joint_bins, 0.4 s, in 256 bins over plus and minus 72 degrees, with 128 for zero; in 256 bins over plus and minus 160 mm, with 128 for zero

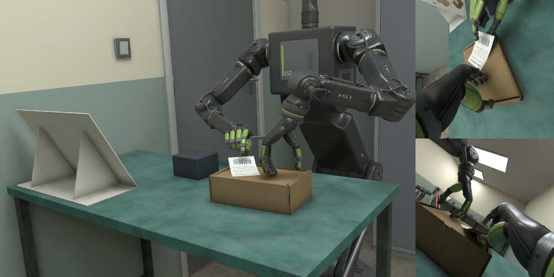R joints 47 24 -87 92 -68 -38 120, 523 89 112, 66 55 -51, 40 31 86, 14, tips 15 26 124, 15 68 125, 6 43 74, -10 40 66, -21 39 60. L joints 50 38 -40 84 67 -85 -37, 532 244 99, -5 25 -97, -43 87 25, 50, tips 15 -14 124, 21 -79 126, 4 -79 126, -12 -80 122, -28 -82 109. Torso joints 423. Base. Camera 1404 885 399, -67 -72 -19, -72 69 -6

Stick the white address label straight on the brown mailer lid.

129 129 129 126 121 131 136 37 128 128 128 128 128 128 128 128 128 128 128 128 128 128 128 128 128 128 128 128 128 128 139 128 128 128 128 128 128 128 128 128 128 128 128 128 128 128 128 128 128 128
